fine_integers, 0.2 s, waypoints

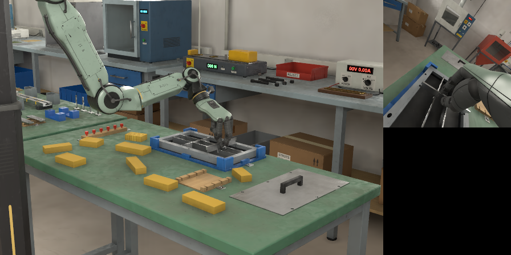R 650 -114 60, 6 -7 -100, 21 -97 8, 0, tips 19 46 148, 31 63 151, 8 64 150, -13 51 67. Base. Camera -472 -1691 624, 51 82 -26, 85 -53 0
65016,-11447,6004,30465,3284,826,0,1940,4606,14844,3110,6311,15058,769,6420,14956,-1346,5124,6696,0,0,0

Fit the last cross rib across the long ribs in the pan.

65073,-11432,5393,30482,3305,973,0,2180,6467,14179,2837,5263,14652,733,5659,14579,-1344,5128,6689,0,0,4
